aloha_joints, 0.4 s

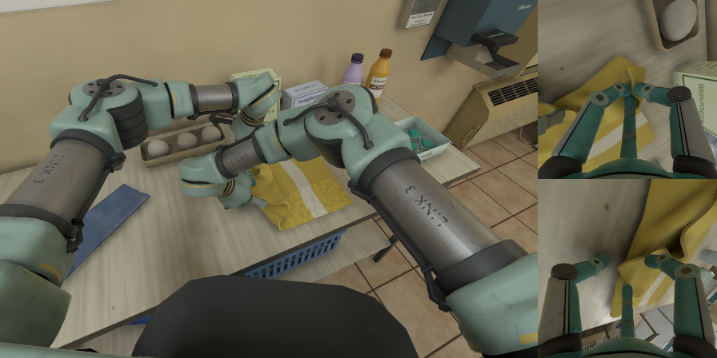R joints 91 -19 -123 78 -135 97 -46, 500 91 893, 43 -32 -84, 37 -79 49, 56, tips 0 -36 147, 31 18 147, -31 18 147. L joints 87 15 -100 72 -145 104 65, 639 137 950, 26 29 -92, 75 54 39, 6, tips 0 19 143, 5 3 146, -9 0 146. Torso joints 422. Base. Head 5 50. Camera 104 9 1452, 64 5 -77, 9 -100 0
[1.519, 0.259, -1.741, 1.263, -2.525, 1.810, 1.136, 0.04, 0.000, 0.019, 0.143, 0.005, 0.003, 0.146, -0.009, 0.000, 0.146, 1.596, -0.327, -2.143, 1.363, -2.360, 1.696, -0.796, 0.39, 0.000, -0.036, 0.147, 0.031, 0.018, 0.147, -0.031, 0.018, 0.147, 0.422, 0.000, 0.000, 0.000, 0.086, 0.873]

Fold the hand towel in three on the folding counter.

[1.519, 0.260, -1.741, 1.264, -2.526, 1.810, 1.137, 0.22, 0.000, -0.002, 0.132, -0.032, 0.018, 0.111, 0.027, 0.016, 0.114, 1.605, -0.292, -2.146, 1.387, -2.362, 1.682, -0.798, 0.39, 0.000, -0.036, 0.147, 0.031, 0.018, 0.147, -0.031, 0.018, 0.147, 0.422, 0.000, 0.000, 0.000, 0.086, 0.873]
